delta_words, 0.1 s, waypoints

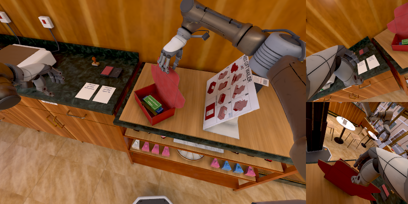R 86 426 561, -3 100 -2, -83 -3 -56, 30, tips 15 27 134, 25 74 135, 6 74 135, -11 74 131. L -396 404 410, 2 99 16, -10 16 -98, 49, tips 13 -19 134, 25 -84 136, 6 -83 135, -11 -84 132. Base. Head -2 50. Camera 722, 0 77 64, 100 0 0

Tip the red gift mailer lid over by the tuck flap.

R left 1 down 16 tipaway 0 close 1t500500500i500499500m500499499r500500500 L right 52 down 59 near 2 tipnear 2 cw 10 open 1t500500500i500501500m500500500 B500500500 E499500
